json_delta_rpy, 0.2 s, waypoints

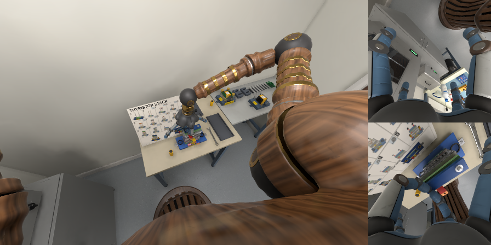R 484 -199 177, 1 1 -100, -100 -6 -1, 7, tips 0 -13 162, 141 0 162, 0 13 163, -140 0 162. L 128 526 514, 0 0 -100, 0 -100 0, 195, tips 0 110 179, 110 0 179, 0 -110 179, -110 0 179. Base. Head -22 55. Camera 103 -27 855, 53 -22 -82, -38 -93 0

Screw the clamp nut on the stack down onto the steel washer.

{"right": {"position": {"x": 0.0, "y": 0.1, "z": -1.3}, "rotation": {"roll": 0.0, "pitch": 0.1, "yaw": -23.5}, "grip": 0.00, "thumb": {"thumb_x": 0.0, "thumb_y": 2.6, "thumb_z": -2.3}, "index": {"index_x": -5.4, "index_y": 0.0, "index_z": 3.6}, "middle": {"middle_x": -0.5, "middle_y": -6.1, "middle_z": -3.1}, "ring": {"ring_x": 2.9, "ring_y": 0.0, "ring_z": 2.1}}, "left": {"position": {"x": -0.3, "y": 0.4, "z": -0.4}}, "base": {"forward": -0.1, "left": -0.3, "turn_left": 0.0}, "head": {"pan": 0.1, "tilt": 0.0}}
